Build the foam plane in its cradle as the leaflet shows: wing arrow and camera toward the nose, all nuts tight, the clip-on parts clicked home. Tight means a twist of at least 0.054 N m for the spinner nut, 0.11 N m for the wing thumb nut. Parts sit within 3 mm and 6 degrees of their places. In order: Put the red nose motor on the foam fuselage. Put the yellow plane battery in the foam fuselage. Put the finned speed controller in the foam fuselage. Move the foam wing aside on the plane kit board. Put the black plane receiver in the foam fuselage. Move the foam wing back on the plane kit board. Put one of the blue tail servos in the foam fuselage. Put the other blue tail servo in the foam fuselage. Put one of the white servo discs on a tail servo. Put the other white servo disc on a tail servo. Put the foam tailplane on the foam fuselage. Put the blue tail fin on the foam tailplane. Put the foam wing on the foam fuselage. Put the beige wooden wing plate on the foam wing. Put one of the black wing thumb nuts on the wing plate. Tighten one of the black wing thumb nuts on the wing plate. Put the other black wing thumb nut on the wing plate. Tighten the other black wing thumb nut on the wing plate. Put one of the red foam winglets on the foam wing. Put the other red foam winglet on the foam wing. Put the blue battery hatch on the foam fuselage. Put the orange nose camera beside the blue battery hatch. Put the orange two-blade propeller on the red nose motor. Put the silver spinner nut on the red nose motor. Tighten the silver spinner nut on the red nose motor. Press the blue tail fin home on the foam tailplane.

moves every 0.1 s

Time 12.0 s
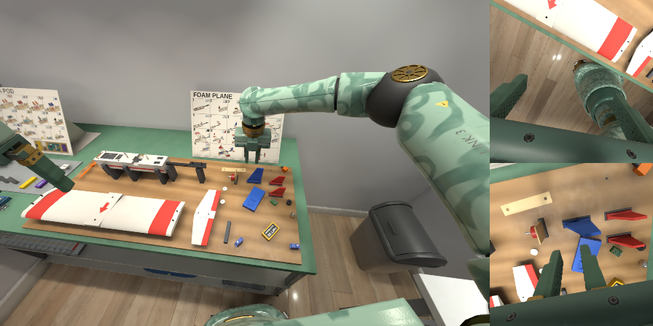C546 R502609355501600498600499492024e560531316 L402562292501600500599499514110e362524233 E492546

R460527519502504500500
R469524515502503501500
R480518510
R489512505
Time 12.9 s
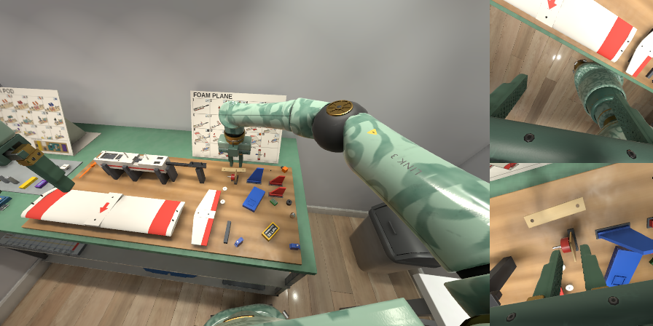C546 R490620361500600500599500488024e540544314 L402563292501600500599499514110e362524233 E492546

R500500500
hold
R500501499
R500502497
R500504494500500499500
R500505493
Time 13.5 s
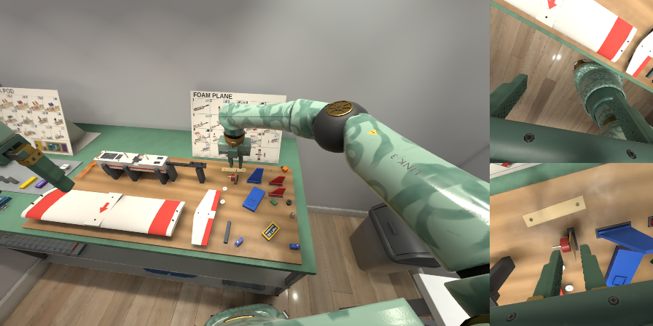C546 R489621360501600500599499488024e541544314 L402563292501600500599499514110e362524233 E492546

R499507494
R500509495
R500511497e497503499
R500513499
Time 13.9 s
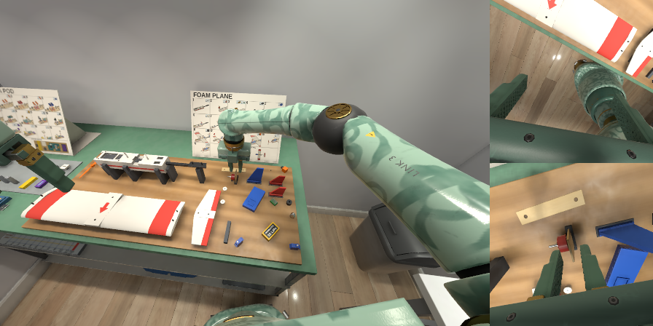C546 R489625358501600500599499488024e541545314 L402563292501600500599499514110e362524233 E492546

R500513500
R500511500
R500505500
hold
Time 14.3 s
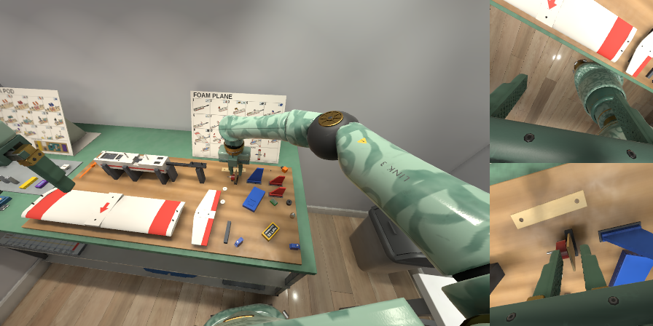C546 R489630358501600500599499488024e539548314 L402563292501600500599499514110e362524233 E492546

hold
hold
hold
R501499500500500500476
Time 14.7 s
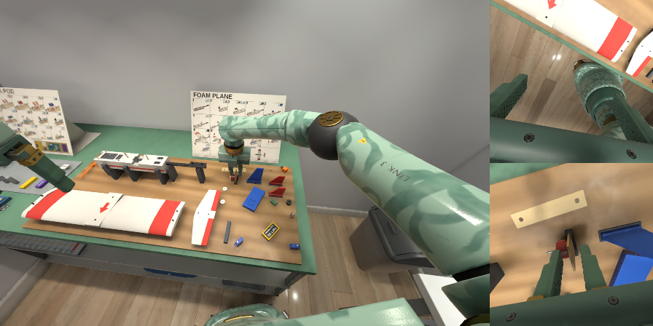C546 R489630358501600500599499488019e539548314 L402563292501600500599499514110e362524233 E492546

hold
hold
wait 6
R501499499
hold
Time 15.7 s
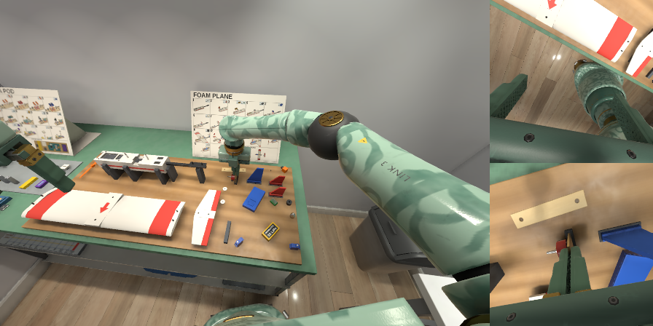C546 R489630358501600500599499488002e540548314 L402563292501600500599499514110e362524233 E492546

hold
R501497499
R501493499
R502485498501499499500
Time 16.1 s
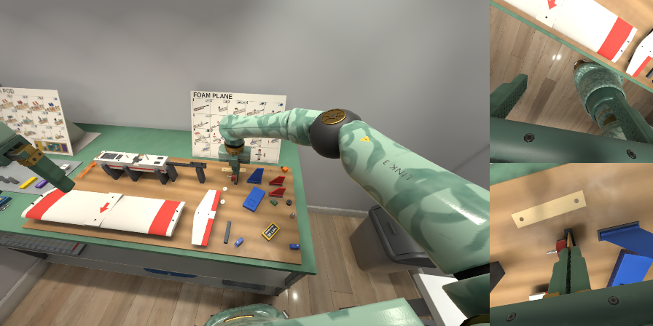C546 R489628358501600500599499488002e540547314 L402563292501600500599499514110e362524233 E492546

R502478497502499500500
R505469496503498500500
R507460495504498499500
R509452493506497499500
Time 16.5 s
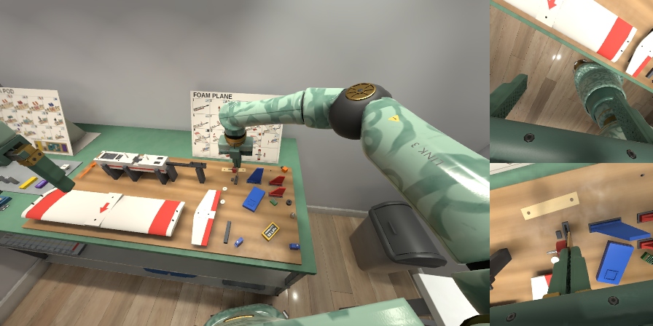C546 R492614357502600506600499491002e546537315 L402563292501600500599499514110e362524233 E492546

R510448491507496499500e523456497
R510451491506496499500e518459495
R509458492505497499500
R506470495503498499500
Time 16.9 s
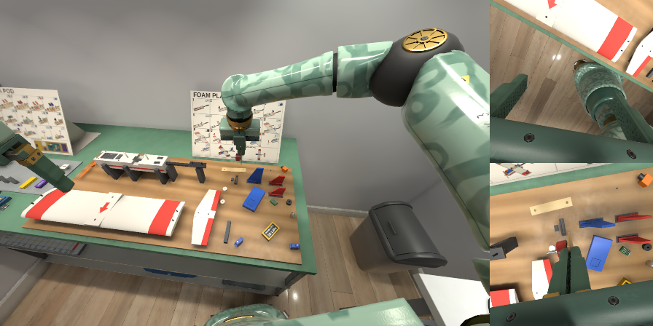C546 R495594353502599516600498496002e555520314 L402562292501600500599499514110e362524233 E492546

R504480497502498499500
R502490498
hold
hold
hold
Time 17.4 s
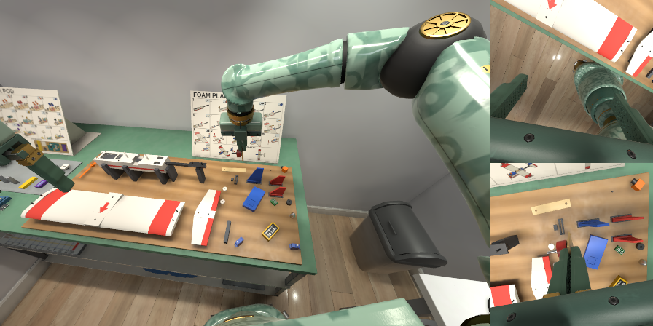C546 R496591353503599517600498497002e557517312 L402562292501600500599499514110e362524233 E492546

hold
hold
B501503500
B502508499
L499500500 B503515499
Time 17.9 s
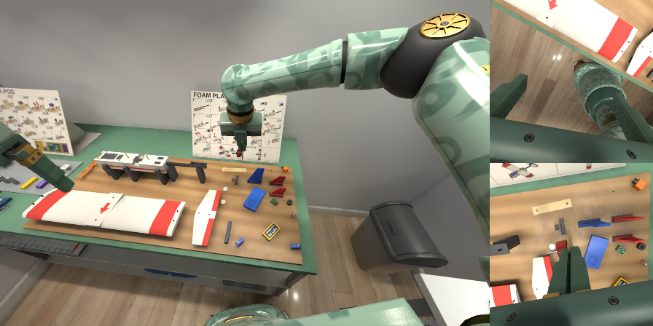C546 R496591353503599517600498497002e556517313 L402562292501600500599499514110e361524233 E492546

B504521498
B505526497
B507532497
B508537497
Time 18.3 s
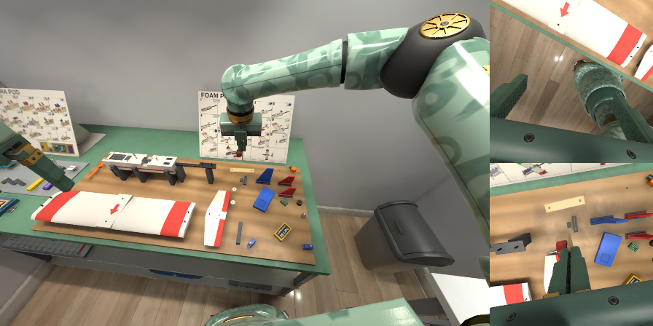C546 R496591353503599517600498497002e556517313 L402562292501600500599499514110e361524234 E492546

B509543496
B510547496
B511552496
B512555495
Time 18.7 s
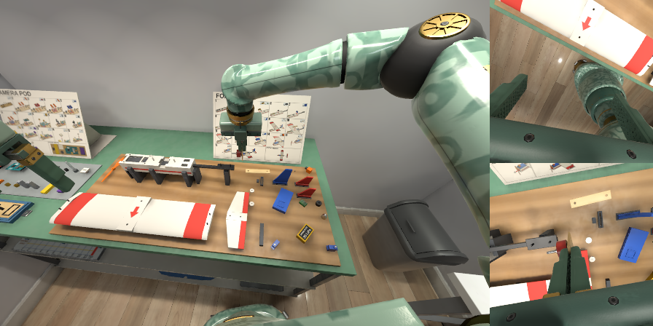C546 R496591353503599517600498497002e556517313 L402562292501600500599499514110e362524234 E492546

B513558494
B513561495
B513564495
B514565494
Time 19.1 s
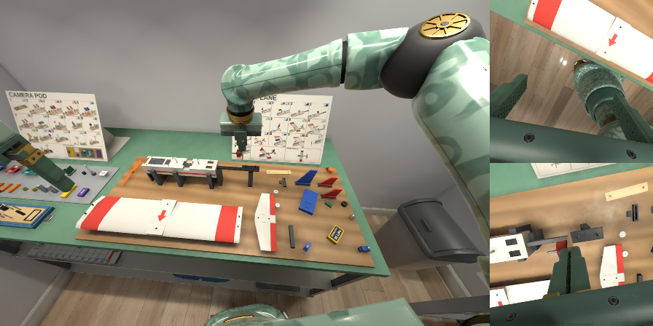C546 R496591353503599517600498497002e556517313 L402562292501600500599499514110e362524233 E492546

B514566494
B514567494
B514566494
B514565494
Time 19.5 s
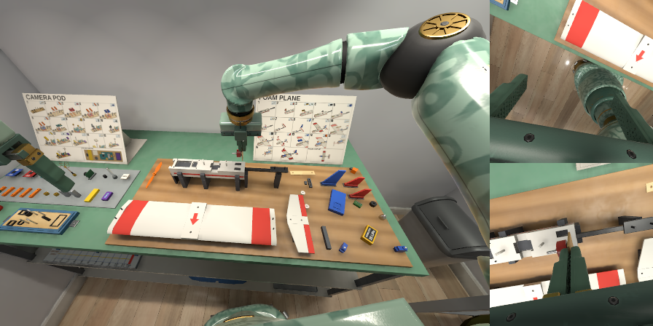C546 R496591353503599517600498497002e557517313 L402562292501600500599499514110e362524233 E492546

B514564494
B514563494
B513561495
B512557495
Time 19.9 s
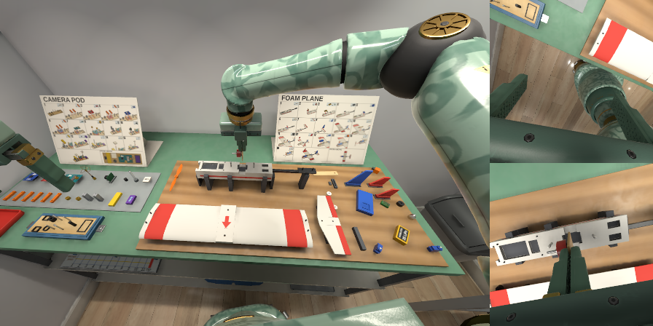C546 R496591353503599517600498497002e554517313 L402562292501600500599499514110e359524234 E492546

B512554495
B511550496
B510545496
B508540497
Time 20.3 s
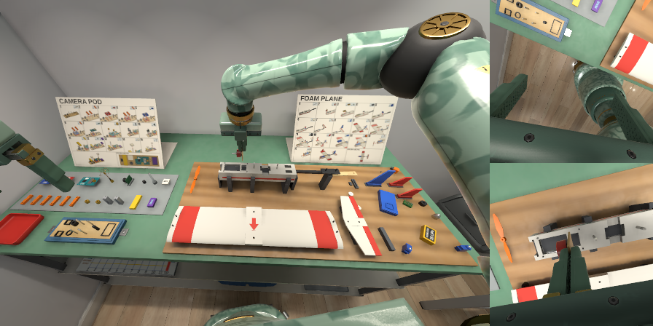C546 R496591353503599517600498497002e557517312 L402563292501600500599499514110e362524233 E492546

B507535497
B506530497
B505524498
B504519499
